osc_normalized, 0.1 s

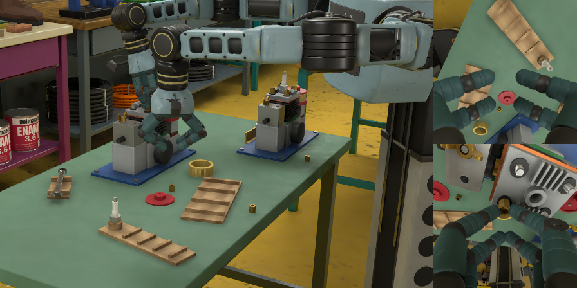R 523 -228 186, -27 10 -96, -35 -94 0, 8, tips 18 -12 131, 19 12 131, -19 6 129, -19 -6 129. L 545 179 191, 0 0 -100, 100 -10 0, 19, tips 19 18 109, 19 -18 109, -19 -18 109, -19 18 109. Base. Camera 764 1458 648, -22 -92 -32, -97 22 3

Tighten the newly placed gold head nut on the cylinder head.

[0.002, 0.001, 0.005, -0.002, 0.000, -0.066, 1.00, 0.000, 0.000, 0.000, 0.000, 0.000, 0.000, 0.000, 0.000, 0.000, 0.000, 0.000, 0.000, 0.000, 0.000, 0.000, 0.000, 0.000, 0.000, 0.66, 0.000, 0.000, 0.000, 0.000, 0.000, 0.000, 0.000, 0.000, 0.000, 0.000, 0.000, 0.000, 0.000, 0.000, 0.000]
